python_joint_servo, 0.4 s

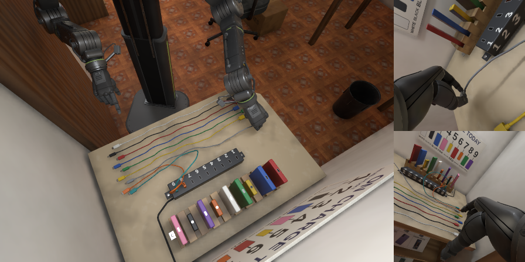R joints 7 10 -51 113 -8 -60 35, 407 81 142, 18 24 -96, 88 39 26, 60, tips 13 -11 103, 13 88 104, 5 36 63, -9 33 56, -18 33 50. L joints -12 38 13 92 4 -65 30, 379 566 69, -22 27 -94, -79 -61 1, 4, tips 12 -28 105, 13 -53 105, 5 -37 56, -8 -35 49, -18 -35 44. Torso joints 937. Base. Camera 763 405 759, -42 -6 -90, -16 99 1
right.servo_j([0.123, 0.170, -0.891, 1.967, -0.148, -1.052, 0.613])
right.gripper.move(0.060)
right.move_thumb(0.013, -0.011, 0.103)
right.move_index(0.013, 0.088, 0.104)
right.move_middle(0.005, 0.036, 0.063)
right.move_ring(-0.009, 0.033, 0.056)
right.move_little(-0.018, 0.033, 0.050)
left.servo_j([-0.208, 0.656, 0.228, 1.599, 0.062, -1.127, 0.527])
left.gripper.move(0.004)
left.move_thumb(0.012, -0.028, 0.105)
left.move_index(0.013, -0.053, 0.105)
left.move_middle(0.005, -0.037, 0.056)
left.move_ring(-0.008, -0.035, 0.049)
left.move_little(-0.018, -0.035, 0.044)
torso.move(0.937)
base.move(0.000, 0.000, 0.000)

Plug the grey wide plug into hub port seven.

right.move_thumb(0.013, -0.010, 0.103)
right.move_index(0.013, 0.089, 0.104)
right.move_middle(0.006, 0.037, 0.063)
right.move_ring(-0.009, 0.034, 0.056)
left.servo_j([-0.125, 0.679, 0.319, 1.499, 0.421, -1.001, 0.428])
left.gripper.move(0.000)
left.move_thumb(0.013, -0.038, 0.102)
left.move_index(0.014, -0.044, 0.103)
left.move_middle(0.005, -0.038, 0.055)
left.move_ring(-0.008, -0.035, 0.048)
left.move_little(-0.018, -0.034, 0.044)
